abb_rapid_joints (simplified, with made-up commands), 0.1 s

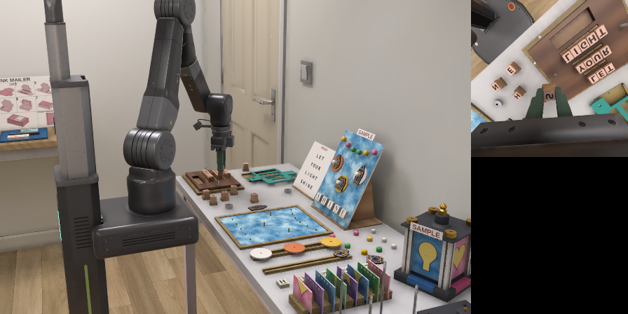R joints -46 31 113 0 37 79, 351 205 95, 0 -1 -100, 54 84 -1, 19. Torso joints 463. Base. Camera -217 -1478 653, 33 90 -28, 94 -35 -1
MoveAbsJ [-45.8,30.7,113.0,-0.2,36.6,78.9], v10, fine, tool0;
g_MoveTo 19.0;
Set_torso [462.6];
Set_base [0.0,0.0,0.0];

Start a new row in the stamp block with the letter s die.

MoveAbsJ [-52.2,30.3,113.6,-0.3,36.0,111.0], v300, fine, tool0;
g_MoveTo 0.1;
Set_base [0.1,0.0,0.0];
